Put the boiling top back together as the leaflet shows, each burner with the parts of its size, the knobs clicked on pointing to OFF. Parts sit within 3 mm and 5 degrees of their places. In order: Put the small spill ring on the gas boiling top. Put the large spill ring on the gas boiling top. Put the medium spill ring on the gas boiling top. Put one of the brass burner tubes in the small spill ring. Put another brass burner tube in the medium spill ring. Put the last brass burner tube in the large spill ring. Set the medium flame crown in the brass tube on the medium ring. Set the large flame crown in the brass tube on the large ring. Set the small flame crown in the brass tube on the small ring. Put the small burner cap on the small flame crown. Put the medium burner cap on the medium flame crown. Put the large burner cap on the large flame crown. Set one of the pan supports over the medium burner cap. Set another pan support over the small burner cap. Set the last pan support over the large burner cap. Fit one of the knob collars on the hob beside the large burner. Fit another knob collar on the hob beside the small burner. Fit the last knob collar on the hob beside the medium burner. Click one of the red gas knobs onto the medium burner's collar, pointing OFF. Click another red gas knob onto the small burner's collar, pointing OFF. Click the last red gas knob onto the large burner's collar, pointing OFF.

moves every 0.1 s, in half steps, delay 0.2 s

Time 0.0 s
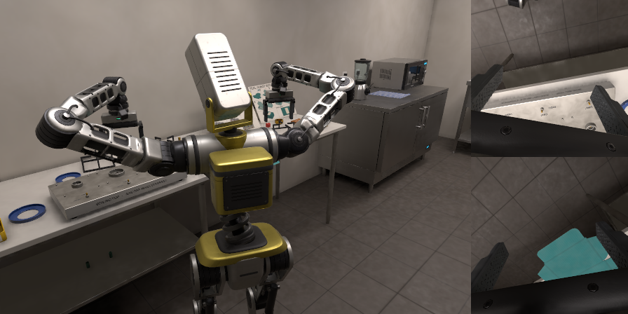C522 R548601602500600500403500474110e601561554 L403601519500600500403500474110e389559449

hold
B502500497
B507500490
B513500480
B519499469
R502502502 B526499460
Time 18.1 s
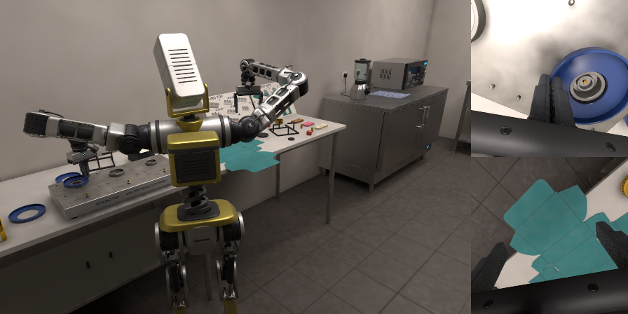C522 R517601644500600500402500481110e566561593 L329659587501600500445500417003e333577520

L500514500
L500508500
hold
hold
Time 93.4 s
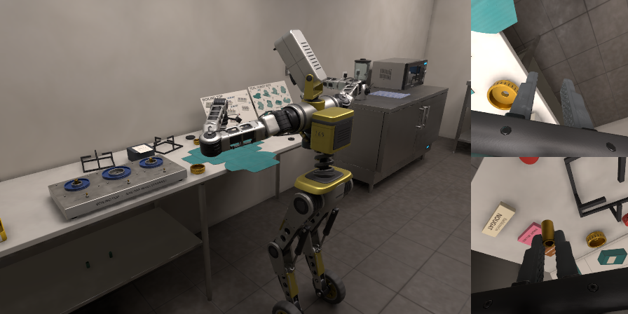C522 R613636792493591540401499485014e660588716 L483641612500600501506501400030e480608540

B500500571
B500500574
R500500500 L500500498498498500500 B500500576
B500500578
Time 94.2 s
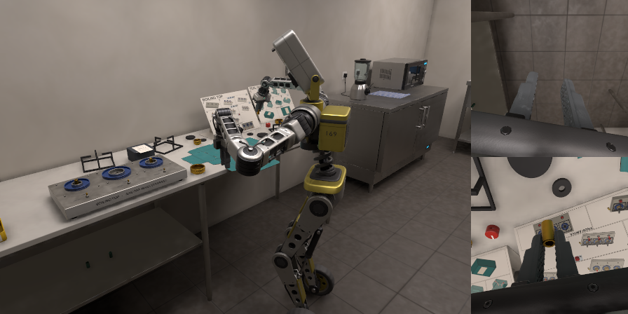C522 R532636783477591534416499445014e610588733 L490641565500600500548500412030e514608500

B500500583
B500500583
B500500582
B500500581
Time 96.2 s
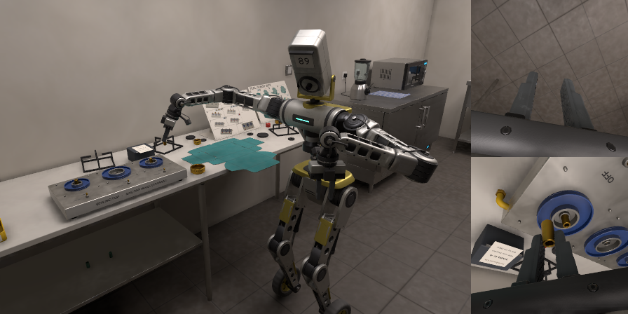C522 R408636638459591497506499400014e489588681 L576641493500600500600500498030e645608483

R500500502 L498500500 B500500510
B501500504
B508500500
B520500499
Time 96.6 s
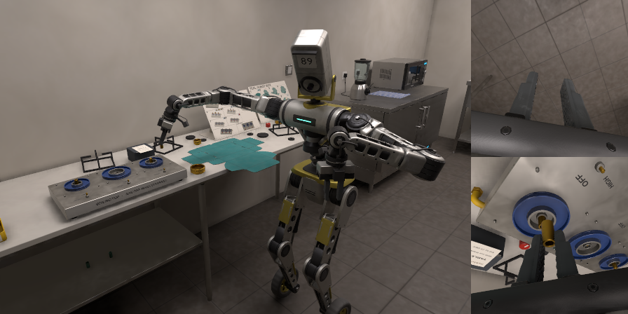C522 R407636631459591495511499401014e486588677 L581641493500600500600500502030e649608485

B535500500
B547500500
L498502498 B554500500
B557500500
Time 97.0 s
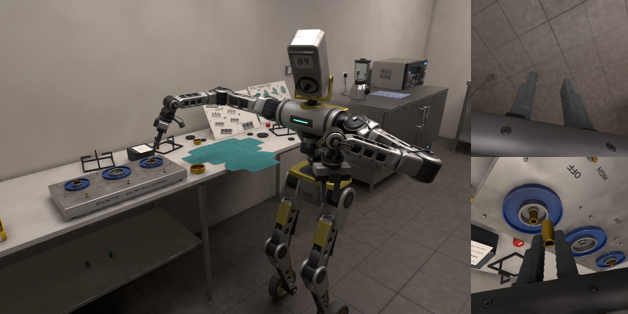C522 R398636624459591495511499401014e476588668 L572641486500600500600500502030e638608476

B557500500
B552500500
B544500500
B532500500
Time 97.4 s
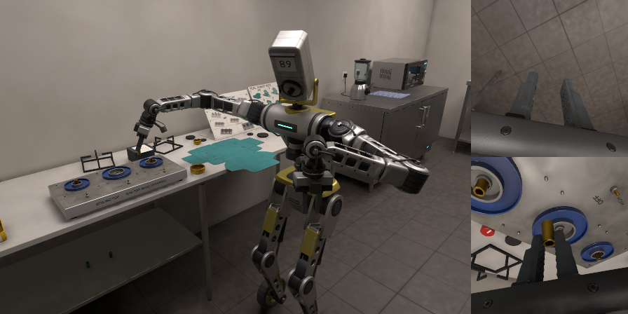C522 R379636607459591495510499401014e457588652 L553641469500600500600500502030e619608459

B518500500
hold
hold
hold
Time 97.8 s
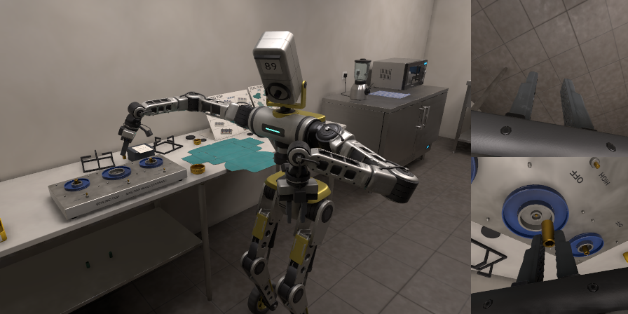C522 R369636599460591495510500401014e450588646 L543641461500600500600500502030e612608453

hold
hold
hold
R486510506500504500500
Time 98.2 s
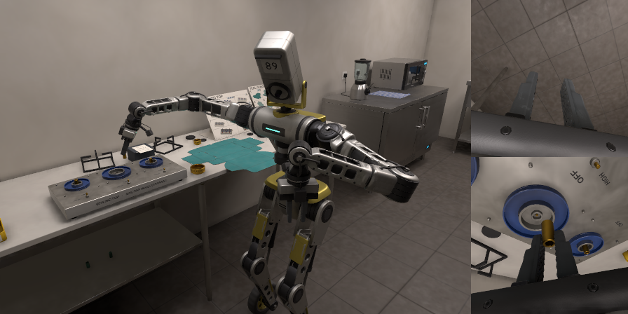C522 R370636600459591495510499401014e450588646 L544641462500600500600500502030e612608453

R470524512500510500500
R456536516500516500500
R448542518500518500500
R452542516500516502500
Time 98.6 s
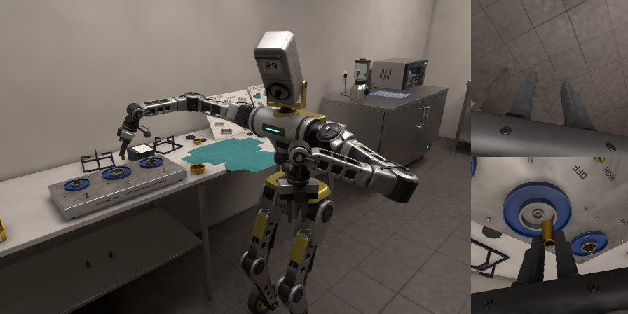C522 R367638601459591497507499400014e449588644 L544641461500600500600500502030e612608453

R462538514500512502500
R476530510500508500500
R488520504
R494510500
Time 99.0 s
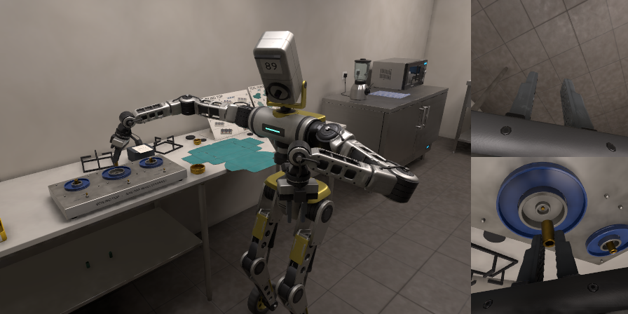C522 R357647605459591501495499400014e444589635 L544641461500600500600500502030e612608453

hold
hold
hold
hold
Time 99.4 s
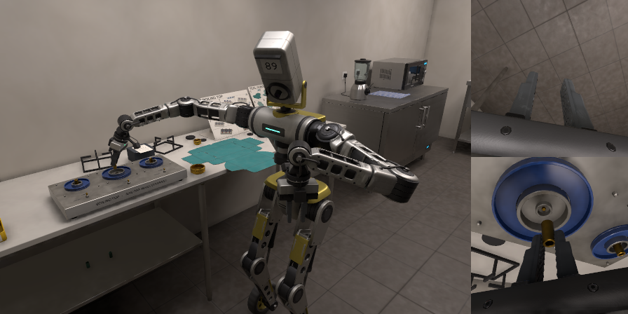C522 R355650605459591502493499400014e443590633 L544641461500600500600500502030e612608453

hold
R502500502
hold
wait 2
R502514500
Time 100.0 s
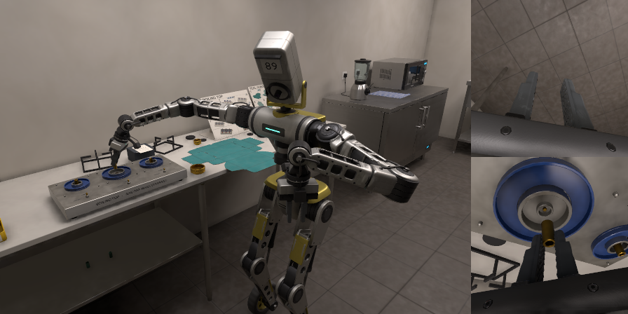C522 R355650605459591502493499400014e443590633 L544641461500600500600500502030e612608453

R502526500
R502528500
R500522500
R500518500
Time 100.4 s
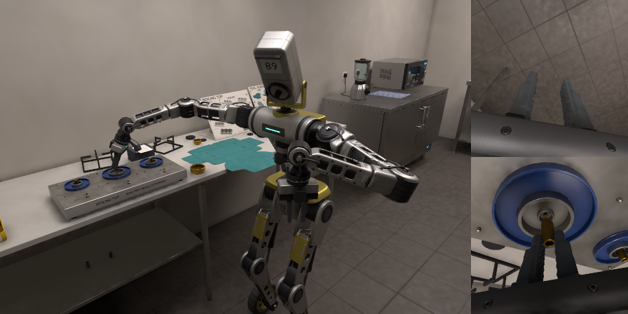C522 R355655605459591502493499400014e443592633 L544641461500600500600500502030e612608453

R500516500
hold
R500502500
hold
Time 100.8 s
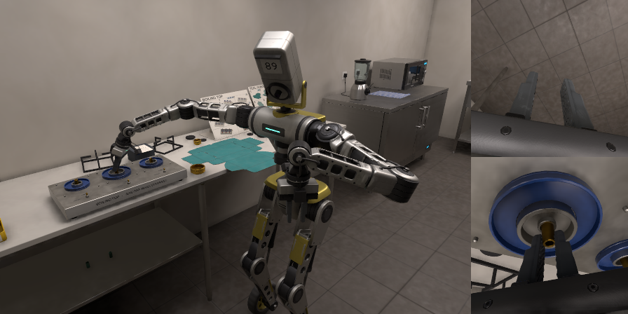C522 R355658605459591502493499400014e443593633 L544641461500600500600500502030e612608453

hold
R500500500500500500516
hold
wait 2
R500490500
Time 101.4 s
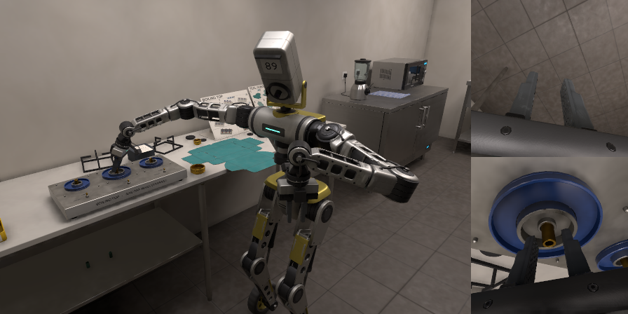C522 R355658605459591502493499400030e443593633 L544641461500600500600500502030e612608453

R502472500
R516460512500502498500
R542462530500504494500
R564470548500506490500
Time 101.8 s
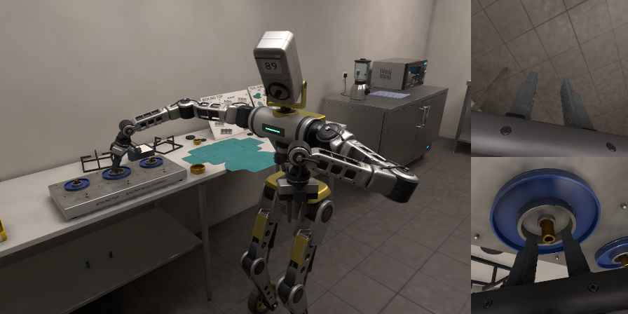C522 R356655605459591502493499400030e443592633 L544641461500600500600500502030e612608453

R576480556498508488500
R582490560498508488500
R584494561498508488500
R584492561498508486500
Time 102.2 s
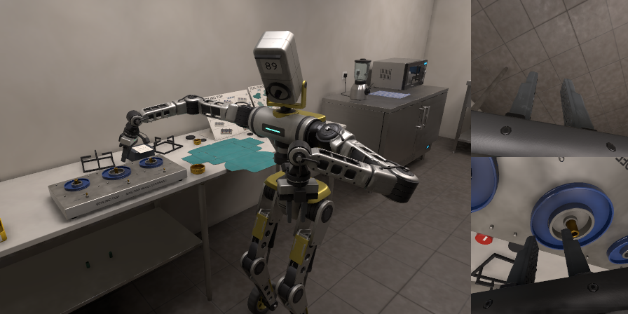C522 R370648616466594503488499401030e453593652 L544641461500600500600500502030e612608453

R586492561500508486500
R586494561500508486500e558546546
R584494563498508486500e558552540
R584494561496506486500e560550534
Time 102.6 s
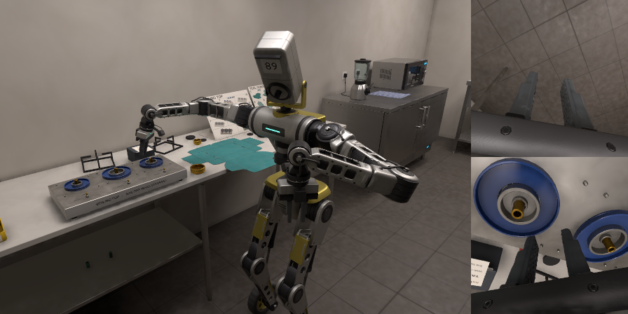C522 R389646630475597504482500402030e466602665 L544641461500600500600500502030e612608453

R586492561498506486500e562544530
R586492561498508486500e560530526
R586494561498508486500e564510528
R584494561498508486500e570490530
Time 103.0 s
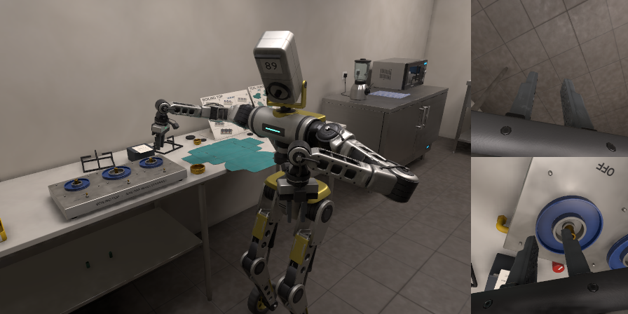C522 R408644643484599503477499403030e480612672 L544641461500600500600500502030e612608453

R584492561498508486500e572478528
R578490556496506486500e570468524
R568492548496506488500e562464518
R552494536498504492500e550466512
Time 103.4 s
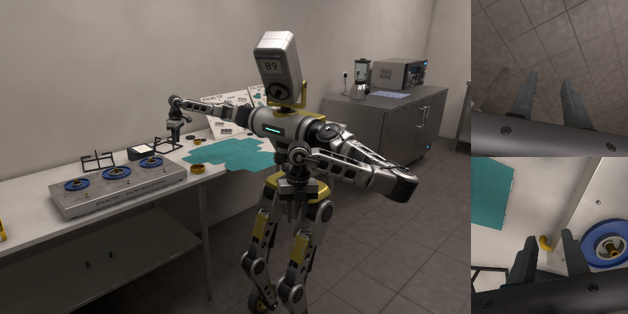C522 R426643656494600501471500404030e496608678 L544641461500600500600500502030e612608453

R536496524500502494500e538470508
R520498514500502496500e520474504
hold
R502500502
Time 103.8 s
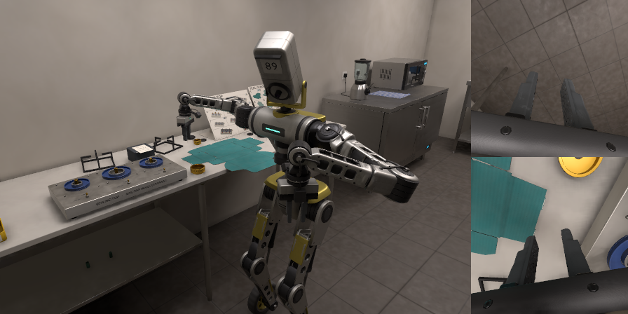C522 R436641663499600500469500405030e505602680 L544641461500600500600500502030e612608453

hold
hold
B498500500
B492500500
B485500500
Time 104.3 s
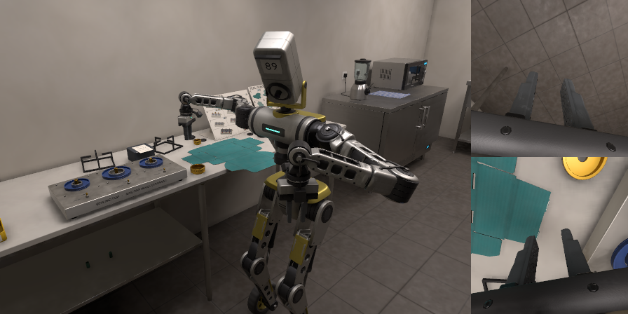C522 R437641664500600500468500405030e505601680 L544641461500600500600500502030e612608453

R502500502 B477500500
B469500499
B462500499
B457500499
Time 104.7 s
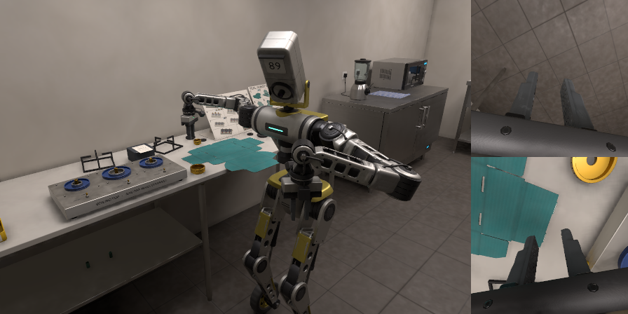C522 R441641668500600500468500405030e510601684 L548641465500600500600500502030e617608457

B451500499
B445500499
B441500499
B437500499
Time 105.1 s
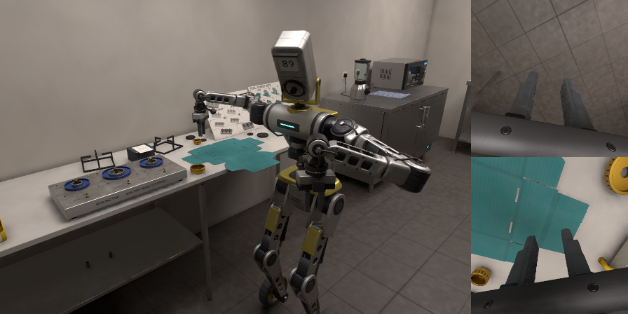C522 R458641682500600500468500405030e530601701 L565641480500600500600500502030e635608474

B434500499
B432500499
B432500499
B431500499
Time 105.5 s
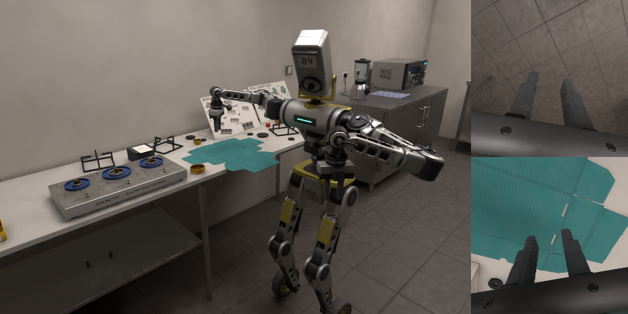C522 R478641699500600500468500405030e546601715 L583641496500600500600500501030e652608487

B431500499
B433500499
B435500498
B438500498
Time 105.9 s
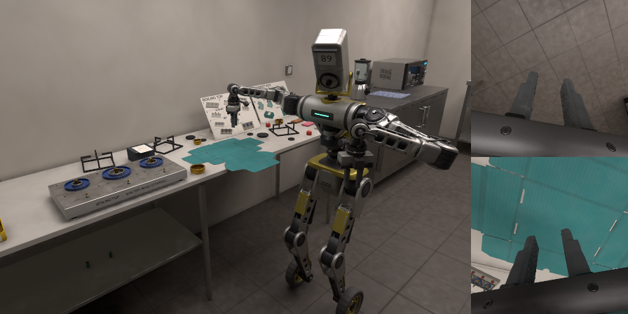C522 R505641722500600500467500405030e576601740 L610641518500600500600500501030e680608512

B442500499
B447500500
B453500499
B459501499
